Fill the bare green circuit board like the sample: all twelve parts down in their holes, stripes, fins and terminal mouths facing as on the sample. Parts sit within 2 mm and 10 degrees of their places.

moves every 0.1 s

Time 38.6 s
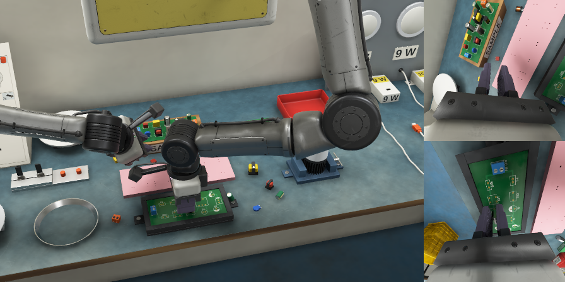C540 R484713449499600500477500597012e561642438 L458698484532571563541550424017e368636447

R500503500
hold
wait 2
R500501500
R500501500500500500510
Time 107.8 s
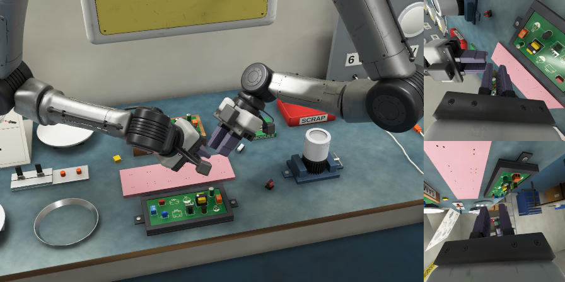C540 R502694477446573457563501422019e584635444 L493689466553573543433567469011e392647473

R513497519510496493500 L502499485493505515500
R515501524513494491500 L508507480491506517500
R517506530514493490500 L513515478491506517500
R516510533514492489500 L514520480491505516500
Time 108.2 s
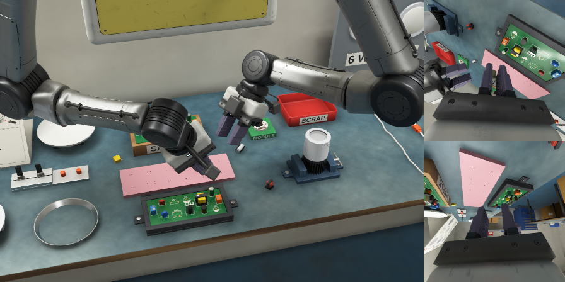C540 R507694485457584466568506427028e587636449 L495690459539586531419549468011e402650473

R516515535514492488500 L513523482490505516500
R515518535514492488500 L512525484490506516500
R514520533513492488500 L511525487490507516500
R513522530513492488500 L508523490490507515500
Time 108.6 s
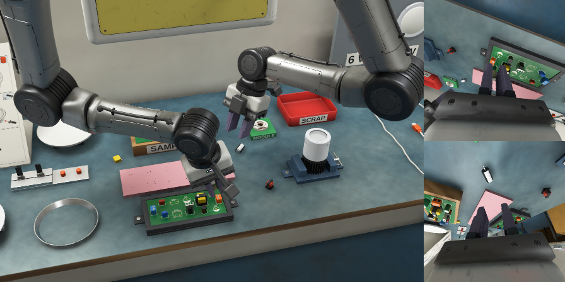C540 R514700500476595481578507437028e586639459 L500701452519597516407523470011e416653471

R510522526512492488500 L503519493489506514500
R508522521511492488500 L500516496490505512500
R505520514509493489500 L499513499495503507500
R504516507507495492500 L500511500499501503500
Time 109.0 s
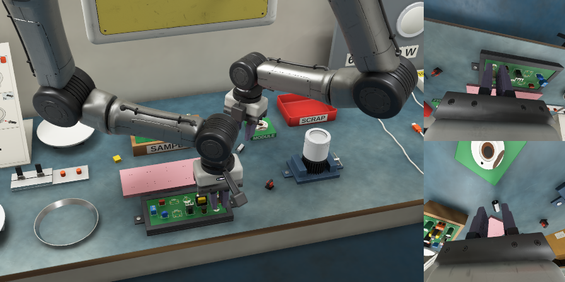C540 R518711511496600497586502449028e582643464 L502709449500600500403501477011e423653471

R502509502504497496500 L500508499
L501506499
L500503500
hold
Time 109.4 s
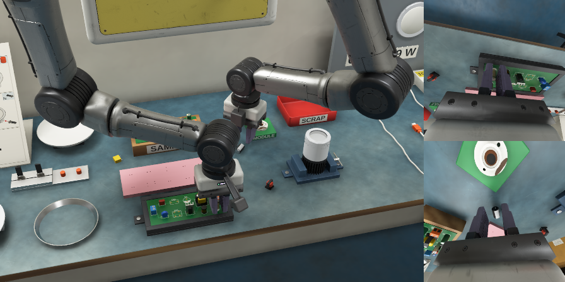C540 R519713512500600500587500451028e581643465 L502712449500600500403500477011e424653471

hold
R500509499500500499500 L499500501500501500500
R500517499 L499501501
R499517500 L499502500499501500500
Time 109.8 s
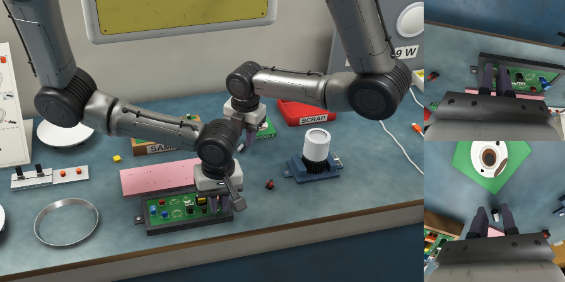C540 R519717511501600500587499451028e580644465 L502712449500600500402500478011e424653471

R500512500 L500504500
R500507500 L500504501
R500505500 L500505501
hold
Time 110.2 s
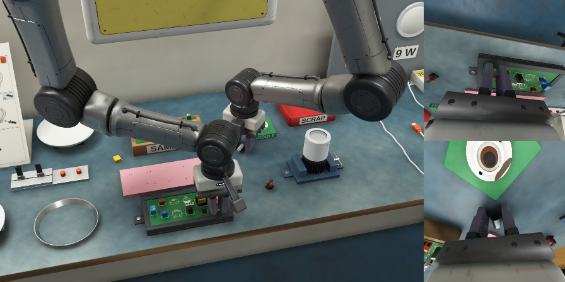C540 R519721511501600500587499451028e579644465 L501712449500600500402500479011e424653471

hold
L500505501500500499500
hold
hold
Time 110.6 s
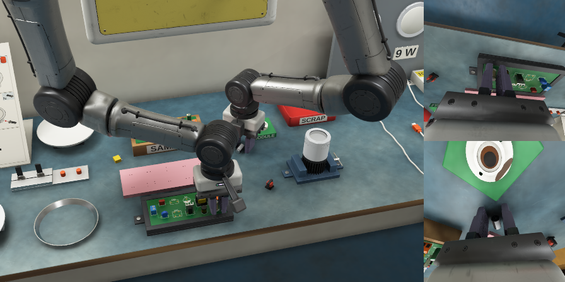C540 R518721511501600500587500451028e579645465 L501713449500600500402500478011e424653471

hold
hold
R501499500
hold
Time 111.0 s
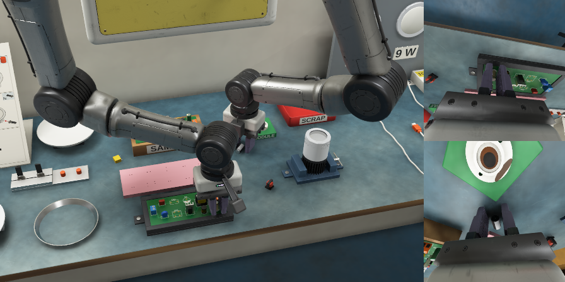C540 R519721511501600500587499451028e579645465 L501714449500600500402500478011e424653471

hold
hold
hold
hold
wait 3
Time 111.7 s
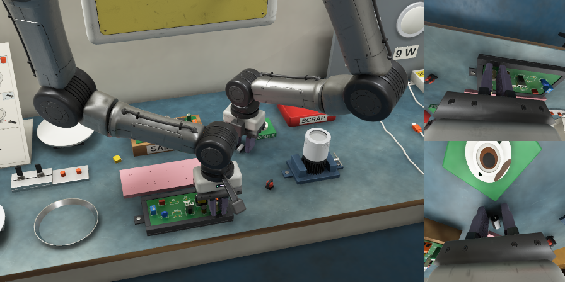C540 R519721511501600500587499451028e579644465 L501714449500600500402500479011e424653471

hold
R501500500500500500472 L500500500500500500510
L500500500500500500506
R500500500
hold
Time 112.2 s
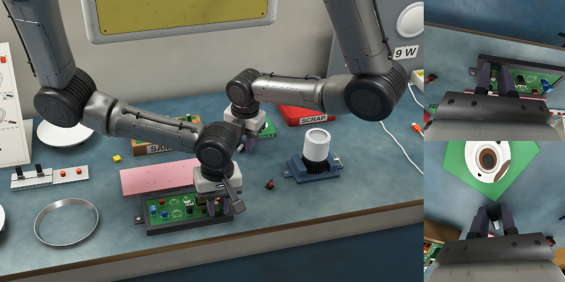C540 R519721511501600500587500451022e579644465 L501714449500600500402500479021e424653471

hold
hold
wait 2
R500499500 L500499500
R500490500 L500492500e501499505
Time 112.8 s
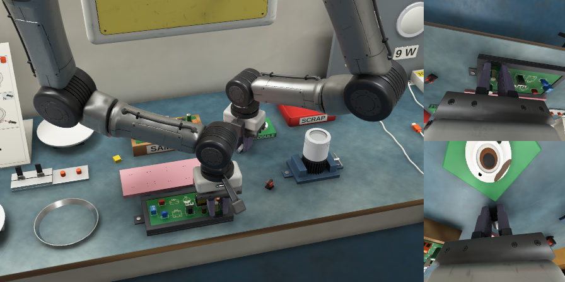C540 R519721511501600500587500451015e579644465 L501714449500600500402500479017e424653471

R500480500499500501500e509496501 L500486500501500500500
R499477497495500503500e510495504 L500484502505500498500
R496478492490499505500 L499486503510500495509
R489477483486499507500 L497485506514501493500
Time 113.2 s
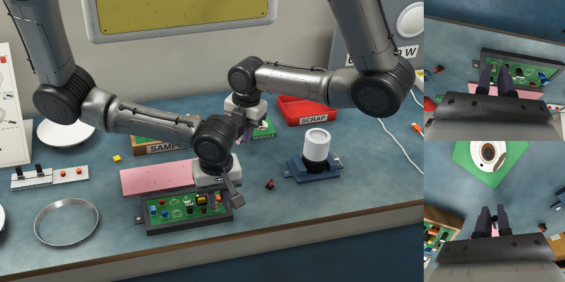C540 R518712510497600493588500452015e582643466 L501707450504600507402505479017e423653473

R485476476484499508500 L495483509516501492500
R481477468483499509500 L494480513517501492500
R478478463482499509500 L492479515518500491500e484499500
R475481459482499509500 L491479516518500491500e477501490
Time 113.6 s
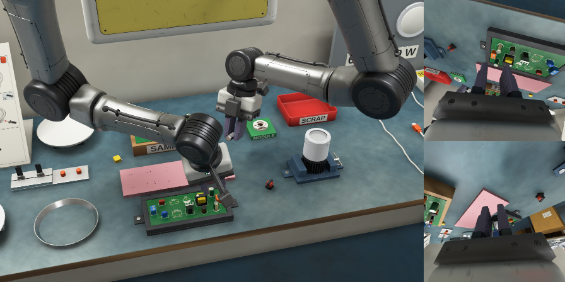C540 R510701497485594469588499453015e582643463 L499699455516593532404522483026e417652474

R474485458482499510500 L490481517518501492500e474501483
R476491460482499510500 L492484519518501492500e474500481
R480496464483499509500 L494488520518500491500e479498489
R484502472485499508500 L497494517516500492500e489498499
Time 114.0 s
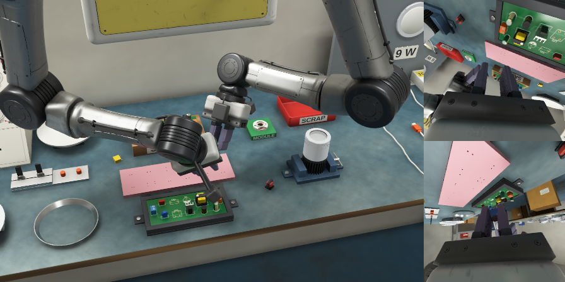C540 R500697480473580446589499455015e577643457 L495692463527579554408537492026e407652468

R489505480488500507500 L500500513513501494500
R495504490493500504500 L502502508507500497500
L501500503502500499500
hold
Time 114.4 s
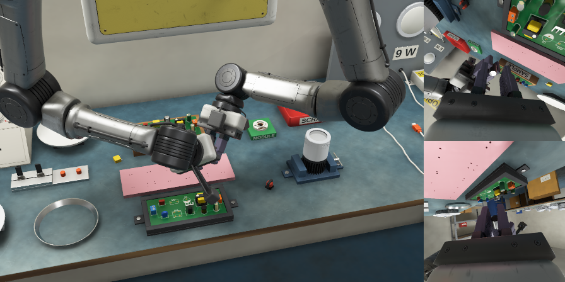C540 R497698474468571437589500455015e575644456 L495692466532571563410543497026e406652469

hold
R500500500
hold
R500501499
hold
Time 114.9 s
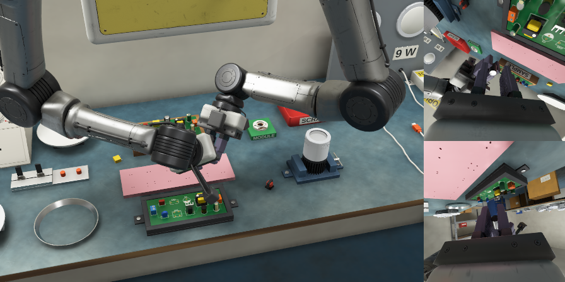C540 R497699474468571437589500455015e575644456 L495692467532571563410543497026e406651469

hold
hold
L501501500498495496500
L502501501496490491500
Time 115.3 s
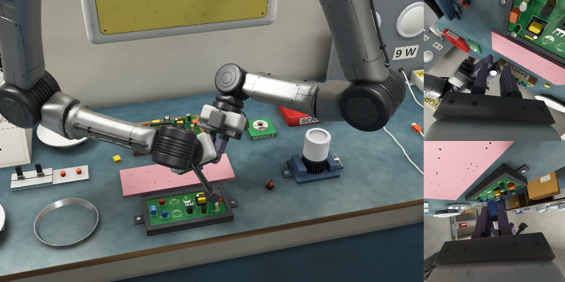C540 R497699474468571437589500455015e575644456 L496692467532571563412547492026e406652468

L502500501495488489500
L502500502494488489500
L503503504494488489500
L504506505495489490500
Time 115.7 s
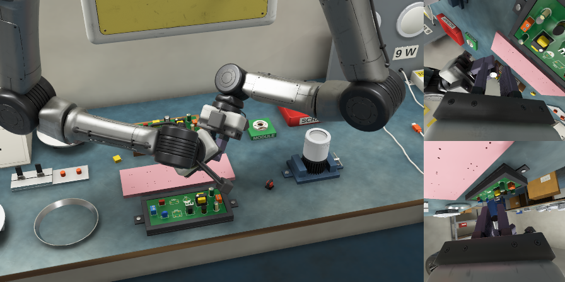C540 R497699474468571437589500455015e575644456 L497693468532571563424559473026e405652464

L503506505497493494500
L502504504
L501502503
L501501502
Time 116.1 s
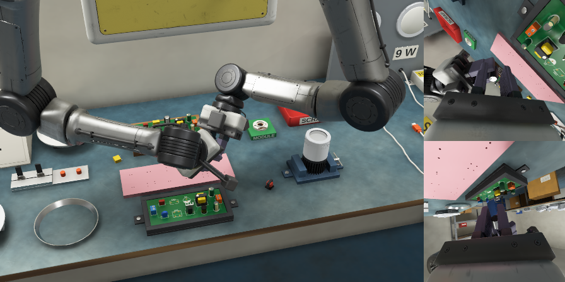C540 R497699474468571437589500455015e575644456 L498694469532571563427561469026e405652463

L501501501
hold
hold
L500500500500500500474
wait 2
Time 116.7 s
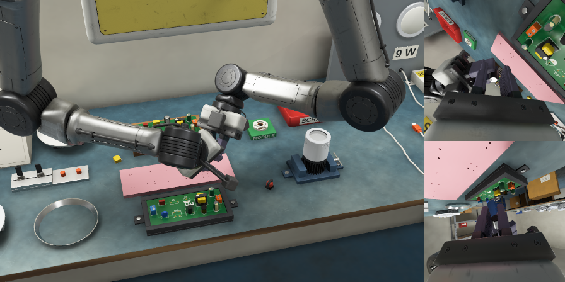C540 R497699474468571437589500455015e575644456 L498695470532571563427561469026e405652463

hold
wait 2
R499500500500500500510
R499500500500500500508
hold
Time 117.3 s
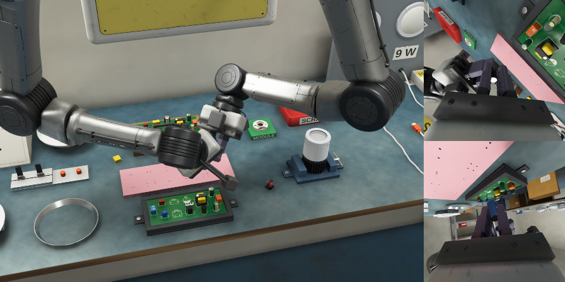C540 R497699474469571437589500455015e575644456 L498695470532571563427561469015e405652463

hold
hold
hold
L499499499
L497495495
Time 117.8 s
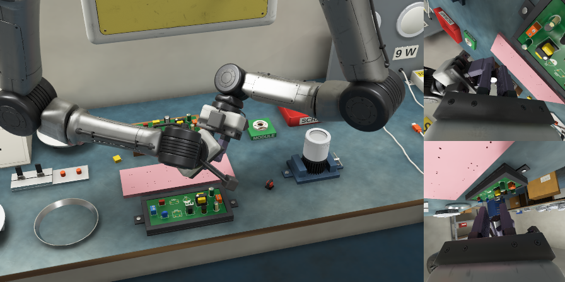C540 R497699474468571437589500455023e575644456 L498695470532571563427561469015e405652463

L494491490499499499500
L488494487497495496500
L481502486496491493500e483497488
L474516488494488491500
